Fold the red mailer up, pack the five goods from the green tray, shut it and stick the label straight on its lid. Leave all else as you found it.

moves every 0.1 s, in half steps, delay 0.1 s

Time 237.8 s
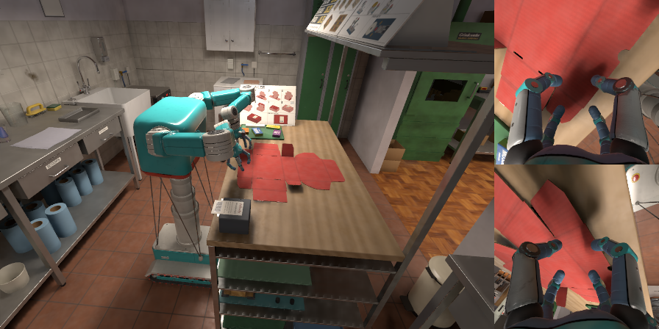C532 R501654501537592507481500598060t500463623i536500623m500536623r463500623e484587427 L503653547536592489471500404060t500537623i536500623m500464623r463500623e510595620

R523514502501498492500 L524512500498508491500
R533496501501498489500 L537496500496508490500
R534494500504496489500 L538494499496508490500
R536496498504496489500 L538494499496508490500
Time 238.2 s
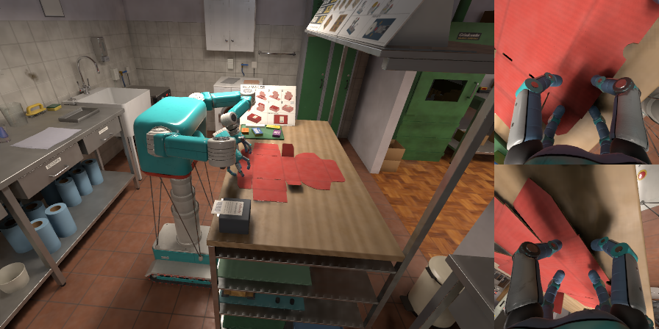C532 R503660501542590508480500598060t500463623i536500623m500536623r463500623e486592428 L507659547540590486467500406060t500537623i536500623m500464623r463500623e510600622

R534496500502498490500 L538496501496508490500
R533494501501496489500 L538496501495508491500e493496519
R534494500502496487500 L537494500495506488500
R534494500504498489500 L536494498495508488500
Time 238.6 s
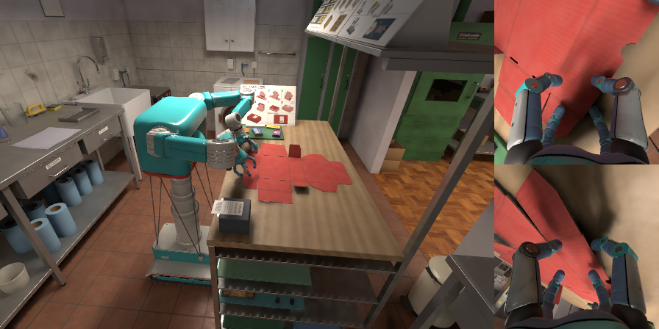C532 R511659501549587511477500597060t500463623i536500623m500536623r463500623e485593426 L516659547546587480461499408060t500537623i536500623m500464623r463500623e509599626

R531496499502498490500 L534496500496508490500
R518496500502498493500 L523496502
hold
R497496500
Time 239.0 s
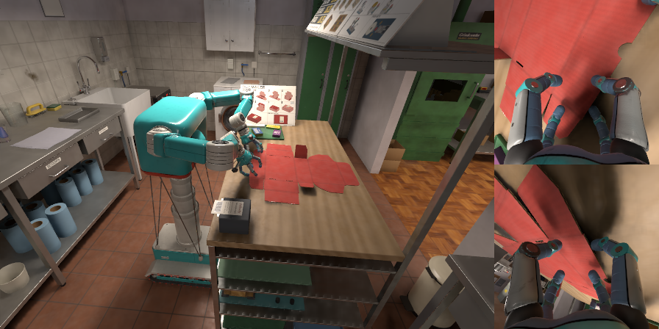C532 R518659501554583514475500597060t500463623i537500623m500536623r463500623e485594425 L523658546550583476457500410060t500537623i536500623m500464623r463500623e508600629

hold
hold
hold
R493498495502502493500 L497480500504504505500
R487500488503502485500 L496464498508508509500
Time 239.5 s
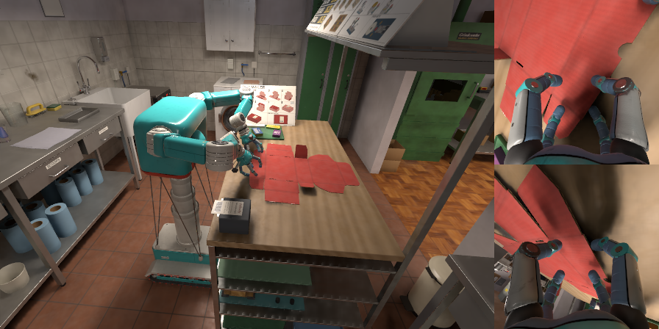C532 R518659501554583514475500597060t500463623i537500623m500536623r463500623e485594425 L523658546550583476457500410060t500537623i536500623m500464623r463500623e508600629

R484502485503502482500 L496458498508510512500
R485502486504504483500 L499462496509512513500
R485500486504504483500 L513474491510512512500
R487500485504502483500 L527488485509510511500
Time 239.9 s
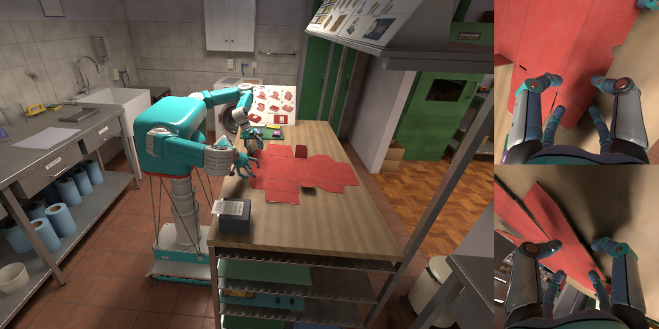C532 R515659499564575515477500597060t500463623i537500623m500536623r463500623e483598422 L522651546542588478450501413060t500537623i536500623m500464623r463500623e507593629

R498500489504502489500 L531496484508510512500
R509500492 L532498485508510512500
R516500491 L534500484509510511500
R518500490i502500500 L535502483509512511500
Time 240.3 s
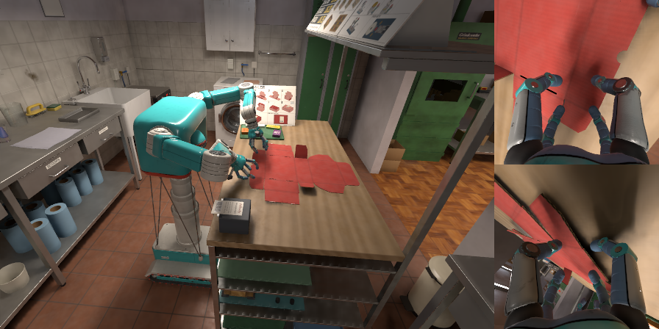C532 R515660496570569516479499598060t500463623i535500623m500536623r463500623e481601419 L529650543531593481443502418060t500537623i536500623m500464623r463500623e508592625

R516500491 L535502483510512512500
R515500493i503500501 L535502486510510512500
R512500492i504500501 L534504484509510511500
R512500492 L535504483509510511500
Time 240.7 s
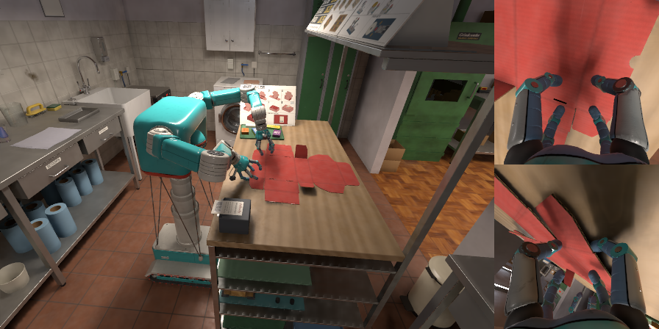C532 R519660494570570516479499598060t500463623i535500623m500536623r463500623e480600417 L537651539521597486436503423060t500537623i536500623m500464623r463500623e510593617

R515500493e497492497 L535504483509510511500
R515500493i505500501 L538504483509510511500
L544506481512512514500
Ri506500501 L550510475514516517500
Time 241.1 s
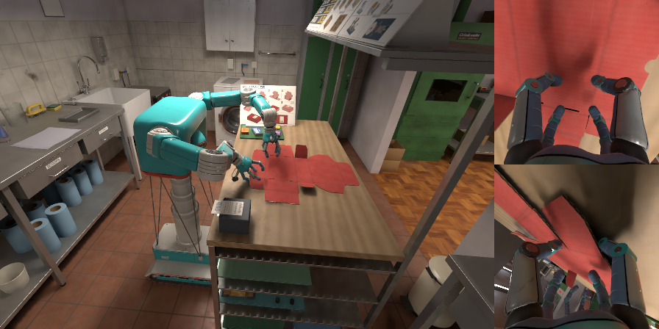C532 R522660493570570516479499598060t500463623i535500623m500536623r463500623e479599416 L545652535512599491430502429060t500537623i536500623m500464623r463500623e512595607

L546528476513514515500
L534554484508508509500
Ri506500501 L520562493503504503500
Ri507500501 L509546498
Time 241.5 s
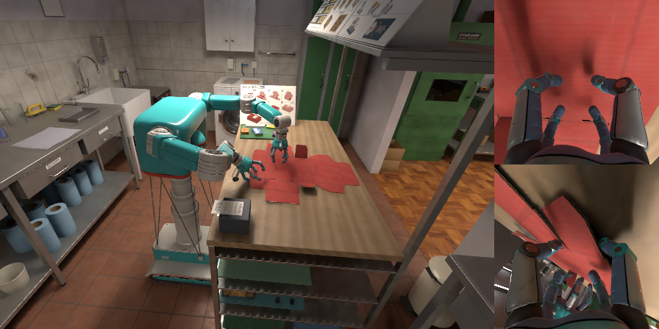C532 R522660493570570516479499598060t500463623i535500623m500536623r463500623e479598416 L554660530500600500423500436060t500537623i536500623m500464623r463500623e510601589

L503526500
L501522502
hold
Ri507500500 Lr502500501
Li502500500
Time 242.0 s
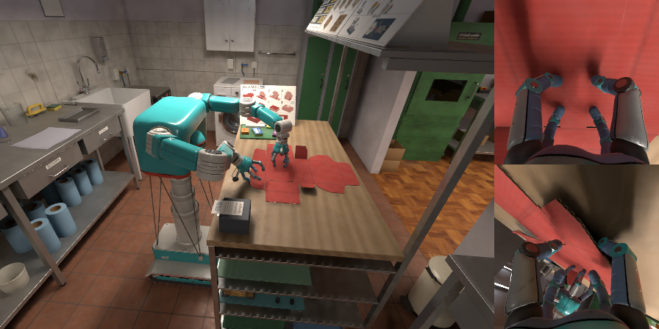C532 R522660493571569516479500598060t500463623i535500623m500536623r463500623e479599416 L555664530500600500423500436060t500537623i536500623m500464623r462500622e510604586

R502500493i508500500 Lt500500501i502500501
R507500483 Lm500499501
R511500472 Li503500501r503500502
R512502468i507500501
R514502467
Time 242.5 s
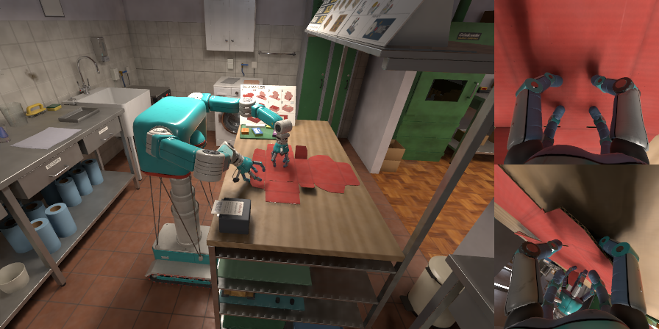C532 R523659490570569516479499598060t500463623i538500623m500536623r463500623e477598414 L555664530500600500423500436060t500537623i536500623m500464623r462500623e510604586

R514502467 Lr503500501
R512502465i505500501 Li503500501m500498500
R512502465
R511502472502500499500 Lr504500501
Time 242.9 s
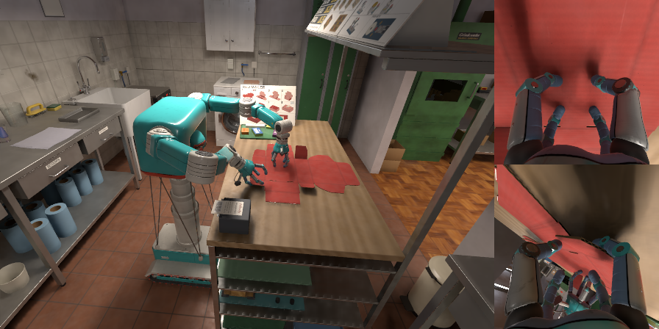C532 R525659483570569516479499598060t500463623i538500623m500536623r463500623e472597409 L555664530500600500423500436060t500537623i536500623m500464623r462500623e510604586

R507502481506504500500 Li504500501
R508502485510506502500i505500501
R508504488511506504500
R508504488513506502500 Lm500499501
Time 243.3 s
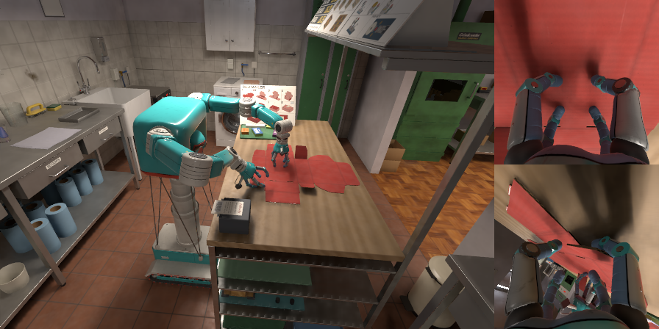C532 R526659479570569517481495598060t500463623i538500623m500536623r463500623e468597406 L555664530500600500423500436060t500537623i536500623m500463623r462500623e510604586

R508504488511506501500i505500502
R506496489511506504500 Lr505500501
R508482491514506507500 Li505500501
R507468499513506509500
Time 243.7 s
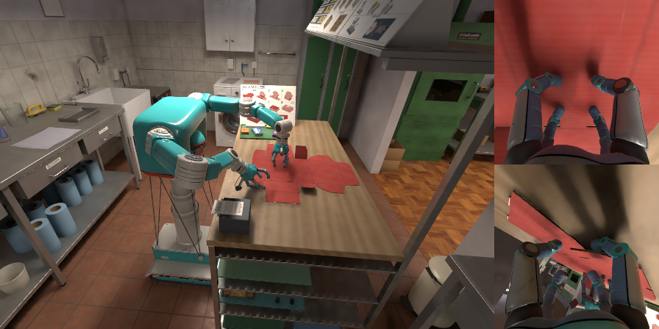C532 R527659477570569520486486598060t500463623i538500624m500536623r463500623e465597403 L555664530500600500423500436060t500537623i536500623m500463623r462500623e510604586

R506458510508508509500i501500500
R507458520498508510500i498500499
R508462530488506513500i497500499e541458544 Lt500500499
R507468539484506512500i496500499
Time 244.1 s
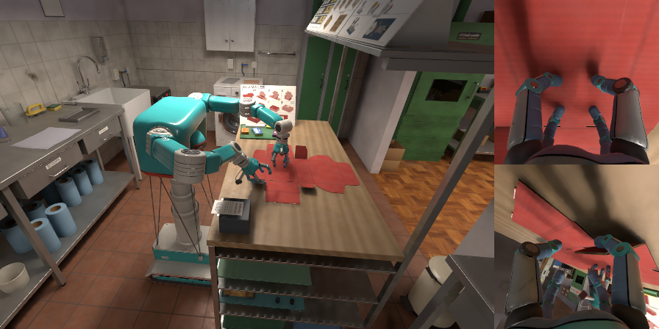C532 R528652478566573519493480598060t500463623i542500625m500536623r463500623e465591405 L555664530500600500423500436060t500537623i536500623m500463623r462500623e510604586

R507474544481508506500i496500499 Li505500501
R506480547481506503500i496500499
R505486551481498503500i496500499 Lm500499500
R505496551486490502500i496500499 Lr506500500
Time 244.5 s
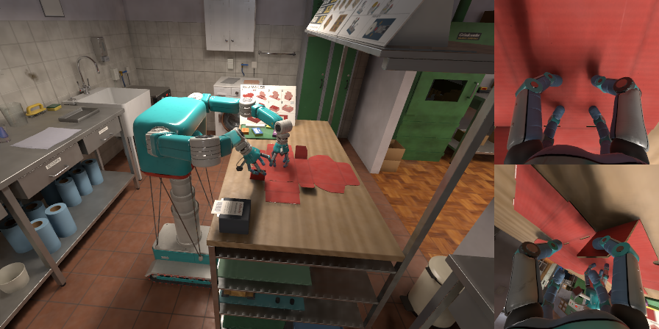C532 R529646487563578506498494600060t500463623i539500623m500536623r463500623e477585417 L555664530500600500423500436060t500537622i536500623m500463623r463500623e510604586

R506506550494486500500
R506512547500480497500 Li505500501
R504516544502474496500 Lt500500501r506500501
R503522537501470492500
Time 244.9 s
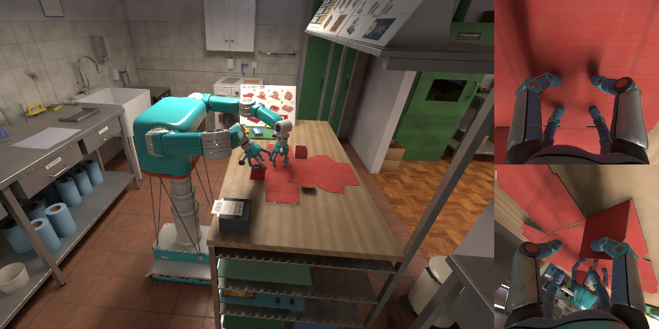C532 R530647498562578508487500599060t500463623i536500623m500536623r463500623e483585426 L555664530500600500423500436060t500537622i537500623m500463623r463500623e510604586

R501526531504468489500
R500528524505468488500i500500501
R499530517504468489500e494522481 Li505500502
R499530514502474493500i501500501e497518487
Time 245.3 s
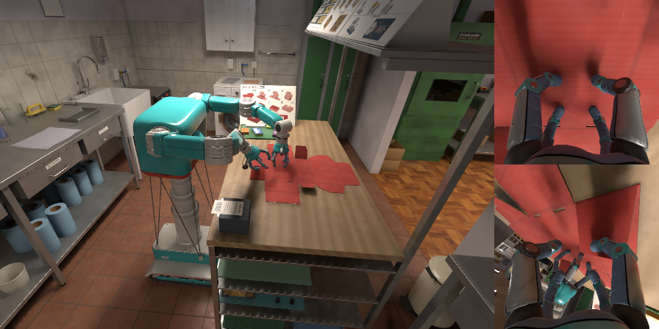C532 R530652506564573524464500593060t500463623i535500622m500536623r463500623e484591425 L555664530500600500423500436060t500537623i537500623m500463623r463500623e510604586

R501530510502482499500i502500501 Lm500500501
R502524506
R503512503500498500500i503500500
Ri506500501
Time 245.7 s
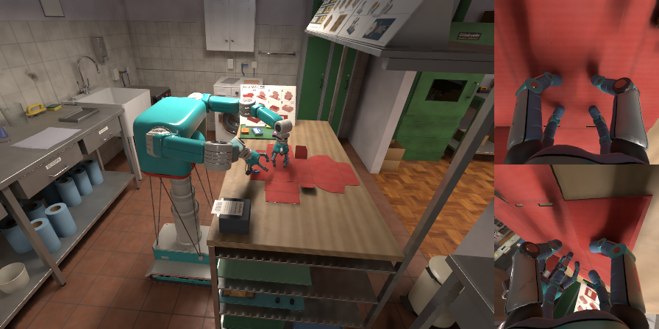C532 R529658509562571534451500587060t500463623i532500622m500536623r463500623e484594424 L555664530500600500423500436061t500537623i537500623m500463624r463500623e510604586

Ri508500501 Lr506500500
Ri510500502 Lm500500499
R504506502i511500502 Li506500501
R504510502i512500502 Lt500500499
R505494496501508502500i513500502
R505464488500520506500i515500503 Lr506500500
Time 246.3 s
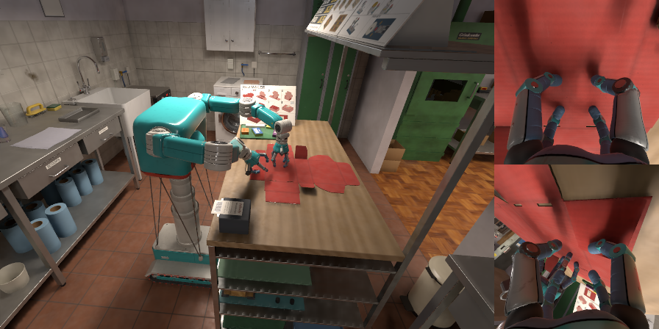C532 R529658509562571534451501587060t500463623i531500621m500536623r463500623e484594424 L555664530500600500423500436060t500537623i537500623m500463623r463500623e510604586

R504450480498526507500i513500502
R503460479498524507500
R503476479498520507500i502500500 Lt500500501
R504480480498518507500i499500500
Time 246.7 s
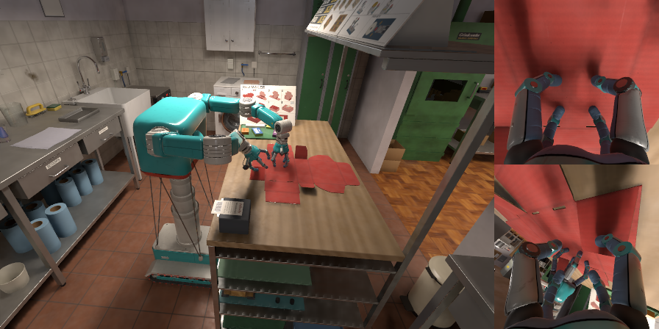C532 R529650505563574523466500594060t500463623i545500624m500536623r463500623e484588425 L555664530500600500423500436060t500537622i537500623m500463623r463500623e510604587

R504480480498518507500i497500500
R503482482500518506500i494500499
R503486479498518504500i493500499
R502490475498516504500
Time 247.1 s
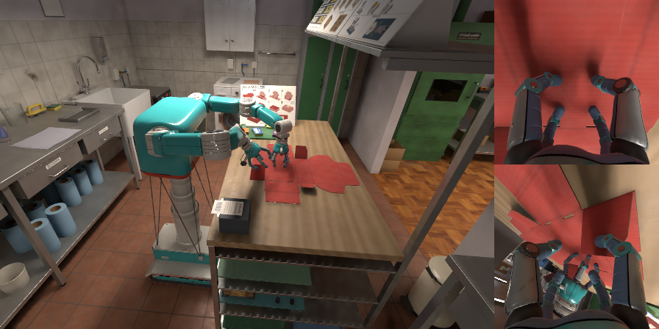C532 R530646500562577514479499598060t500463623i543500624m500536623r463500623e483584425 L555664530500600500423500436060t500537623i537500623m500463623r463500623e510604587

R502492472500512506500 Lr507500501
R502494469500512506500i498500500
R502496469500512506500
R501496470500512506500
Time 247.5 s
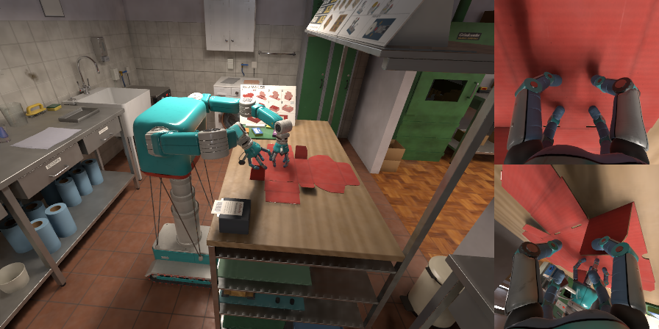C532 R529645493560579506491500600060t500463623i537500623m500536623r463500623e480582422 L555664530500600500423500436060t500537623i537500623m500463623r463500623e510604586

R500502463500512503500
R499512450498510501500e478500471 Li505500502
R521516442503506500500e473506465
R562508446507500496500
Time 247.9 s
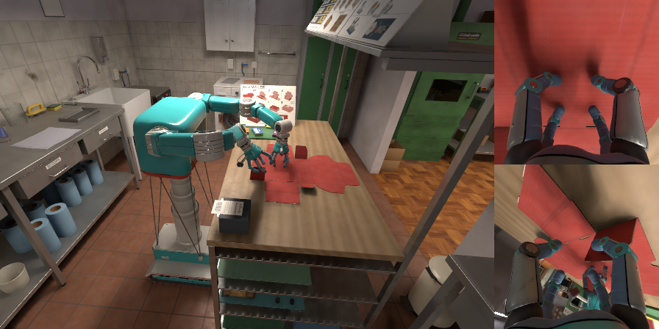C532 R529646485559581501498500600060t500463623i537500623m500536623r463500623e477582419 L555664530500600500423500436060t500537623i537500623m500463623r463500623e510604586

R592504450509498495500
R599502452512498495500
R600506456512496495500 Li505500501
R599512462512496495500
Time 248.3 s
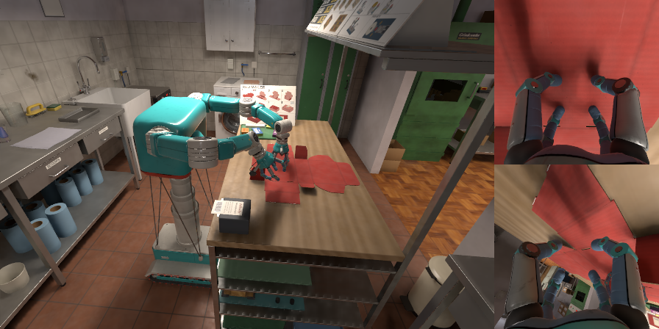C532 R546647474561579507498493600060t500463623i537500623m500536623r463500623e473586413 L555664530500600500423500436060t500537623i537500623m500463623r463500623e510604586

R600522469512496495500e523524517
R601530473510496494500 Lr506500500
R599534480510498494500
R597538487512498495500
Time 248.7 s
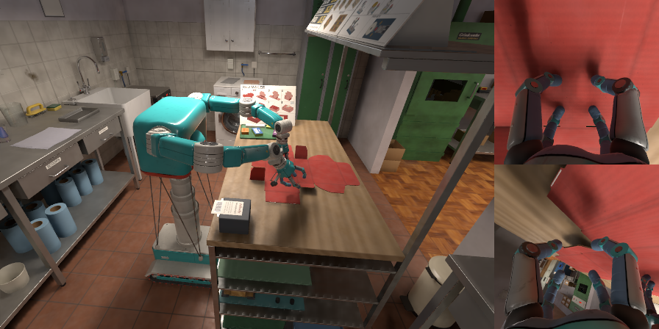C532 R567652467564575515494485599060t500463623i537500623m500536623r463500623e478592416 L555664530500600500423500436060t500537623i537500623m500463623r463500623e510604586

R579530503509498495500
R545516527
R518492540
R507464533 Lt500500499
